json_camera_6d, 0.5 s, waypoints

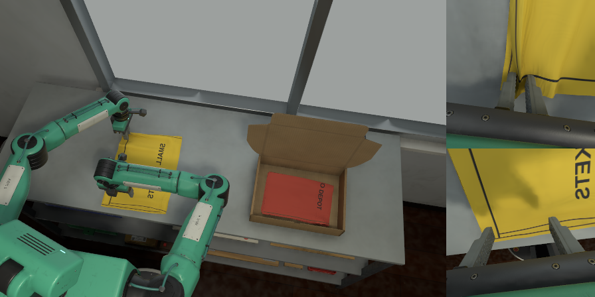R -398 170 1480, -2 45 89, 99 15 -6, 78. L -415 -58 1646, -2 60 80, -15 79 -60, 14. Base. Camera 1457, 0 -45 -89
{"right": {"position": [-0.398, 0.170, 1.480], "rotation": [0.157, -0.883, 0.443, 0.988, 0.147, -0.056], "gripper": 0.078}, "left": {"position": [-0.415, -0.058, 1.646], "rotation": [0.988, 0.134, -0.075, -0.152, 0.786, -0.600], "gripper": 0.014}, "base": [0.000, 0.000, 0.000]}

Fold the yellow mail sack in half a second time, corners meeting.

{"right": {"position": [-0.399, 0.186, 1.511], "rotation": [0.156, -0.885, 0.440, 0.988, 0.142, -0.064], "gripper": 0.070}, "left": {"position": [-0.415, -0.055, 1.650], "rotation": [0.988, 0.135, -0.075, -0.153, 0.784, -0.602], "gripper": 0.015}, "base": [0.000, 0.000, 0.000]}
